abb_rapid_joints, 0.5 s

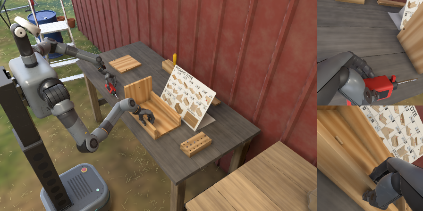R joints 3 29 -27 103 -5 -68 33, 544 -271 856, -1 -25 -97, 100 -3 0, 12, tips 17 32 123, 25 61 125, 6 61 125, -14 61 121. L joints 51 64 -76 80 120 -38 20, 569 232 863, -38 -63 -67, -90 8 43, 32, tips 17 -22 123, 25 -68 124, 6 -73 125, -15 -72 121. Torso joints 748. Base. Camera -126 -1271 2048, 46 60 -66, 78 -62 -1
T_ROB_R: MoveAbsJ [3.3,28.7,-26.7,102.5,-5.2,-67.8,33.3], vmax, fine, tool0;
T_ROB_R: g_MoveTo 11.9;
T_ROB_R: Set_thumb [16.9,32.3,123.2];
T_ROB_R: Set_index [24.7,60.6,124.8];
T_ROB_R: Set_middle [5.6,60.8,124.5];
T_ROB_R: Set_ring [-13.8,60.7,121.2];
T_ROB_L: MoveAbsJ [50.8,63.6,-76.2,80.5,120.2,-37.6,19.7], vmax, fine, tool0;
T_ROB_L: g_MoveTo 31.9;
T_ROB_L: Set_thumb [16.9,-22.4,123.2];
T_ROB_L: Set_index [25.5,-68.5,124.4];
T_ROB_L: Set_middle [5.6,-73.2,124.6];
T_ROB_L: Set_ring [-14.8,-71.6,121.0];
Set_torso [748.4];
Set_base [0.0,0.0,0.0];

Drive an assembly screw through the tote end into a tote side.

T_ROB_R: MoveAbsJ [3.2,28.6,-26.8,102.7,-5.4,-68.1,33.4], vmax, fine, tool0;
T_ROB_R: g_MoveTo 22.1;
T_ROB_R: Set_thumb [16.7,25.2,123.5];
T_ROB_R: Set_index [25.4,67.7,125.1];
T_ROB_R: Set_middle [5.6,67.7,124.7];
T_ROB_R: Set_ring [-14.4,67.8,121.3];
T_ROB_L: MoveAbsJ [50.9,63.8,-76.2,80.6,120.2,-37.7,19.8], vmax, fine, tool0;
T_ROB_L: g_MoveTo 16.9;
T_ROB_L: Set_thumb [23.0,-73.0,97.3];
T_ROB_L: Set_index [23.5,-42.6,113.5];
T_ROB_L: Set_middle [5.6,-51.9,115.5];
T_ROB_L: Set_ring [-16.8,-64.0,119.3];
